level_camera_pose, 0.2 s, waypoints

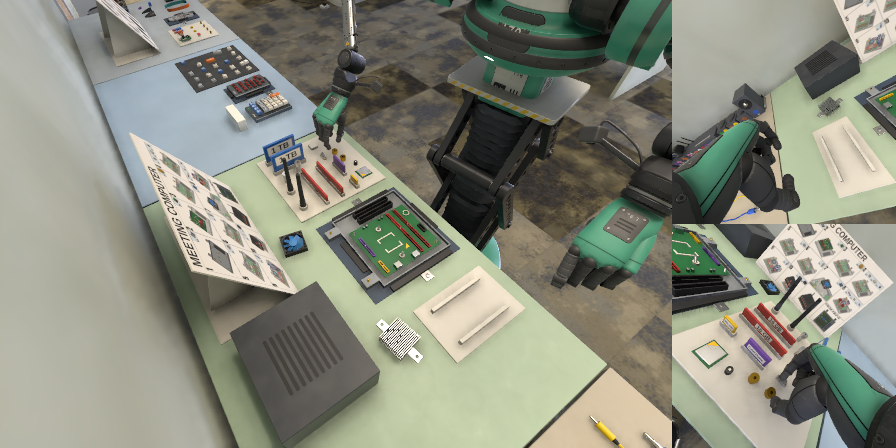R -40 657 819, -1 100 -1, -67 -1 -74, 15, tips 15 26 124, 16 68 125, 6 44 75, -10 41 66, -21 39 60. L 337 489 273, -1 100 0, 74 1 67, 24, tips 17 -20 107, 16 -74 108, 6 -44 74, -10 -40 66, -21 -39 59. Base. Camera 703, -4 79 61, 100 5 0
R490664455499600499433499426015t500500500i500500500m500500500r500500500l500500500 L584622318499600500574501567024t500500500i500500500m500500500r500500500l500500500 B500500500

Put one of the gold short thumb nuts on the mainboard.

R490667455500600500433500426016l500500499 L584622318499600500574501567025
